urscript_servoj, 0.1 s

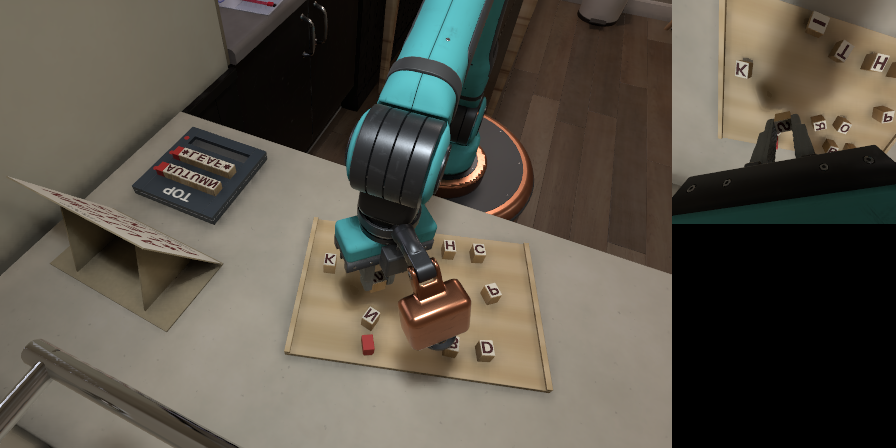R joints 14 11 97 0 71 -42, 738 -171 859, 0 1 -100, -46 89 0, 21. Camera 1045 -190 1363, -61 -8 -79, -15 99 2
servoj([0.2493, 0.1947, 1.6945, 0.0066, 1.2476, -0.7290])
rq_move(207)

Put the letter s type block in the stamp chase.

servoj([0.3535, 0.1407, 1.7643, -0.0049, 1.2366, -0.3321])
rq_move(254)
